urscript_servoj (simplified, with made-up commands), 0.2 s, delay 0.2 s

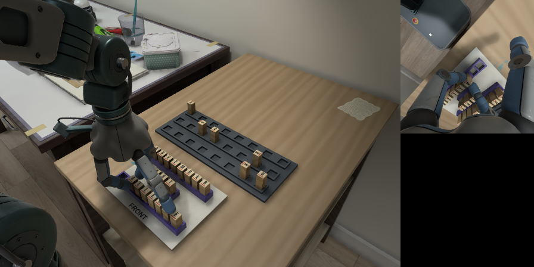R joints 42 -62 -7 138 0 49 20, 415 -24 55, 0 0 -100, 100 0 0, 14, tips 0 -16 157, 115 0 145, 0 17 157, -115 0 145. Torso joints 459. Base. Camera 236 -398 499, 54 53 -65, 68 -73 -3
servoj([0.7277, -1.0896, -0.1144, 2.4008, 0.0035, 0.8522, 0.3573])
rq_move(232)
set_thumb([0.000, -0.016, 0.157])
set_index([0.115, 0.000, 0.145])
set_middle([0.000, 0.017, 0.157])
set_ring([-0.115, 0.000, 0.145])
set_torso([0.459])
set_base([0.000, 0.000, 0.0000])

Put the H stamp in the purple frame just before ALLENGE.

servoj([0.7282, -1.0899, -0.1252, 2.3946, 0.0034, 0.8690, 0.3571])
rq_move(227)
set_thumb([0.000, -0.018, 0.157])
set_middle([0.000, 0.019, 0.157])
set_ring([-0.114, 0.000, 0.146])
